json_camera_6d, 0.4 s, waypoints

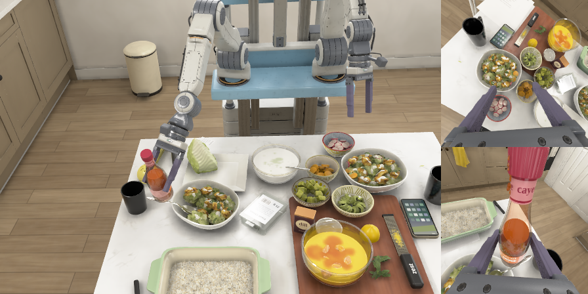R -184 104 1245, -37 93 -5, -86 -33 38, 62. L 437 -113 1361, 7 97 23, -80 20 -57, 80. Camera 1035, -6 -78 -62
{"right": {"position": [-0.184, 0.104, 1.245], "rotation": [-0.341, -0.182, -0.922, -0.864, -0.326, 0.383], "gripper": 0.062}, "left": {"position": [0.437, -0.113, 1.361], "rotation": [0.595, 0.142, -0.792, -0.801, 0.196, -0.566], "gripper": 0.080}}

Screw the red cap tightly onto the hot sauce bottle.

{"right": {"position": [-0.289, 0.158, 1.229], "rotation": [-0.465, -0.484, -0.741, -0.553, -0.495, 0.670], "gripper": 0.051}, "left": {"position": [0.437, -0.113, 1.361], "rotation": [0.595, 0.142, -0.791, -0.801, 0.196, -0.566], "gripper": 0.080}}
